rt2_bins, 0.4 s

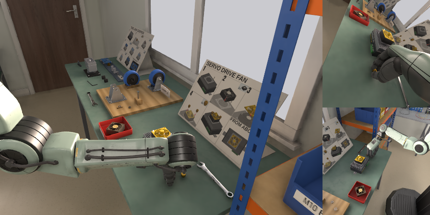R 542 -186 20, 0 0 -100, 66 75 0, 5, tips 20 44 148, 31 68 150, 9 68 150, -13 49 71. Camera 185 -560 592, 56 66 -50, 76 -65 0

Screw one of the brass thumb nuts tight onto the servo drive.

0 128 129 138 128 128 128 255 128 128 128 128 128 128 128 128 128 128 129 125
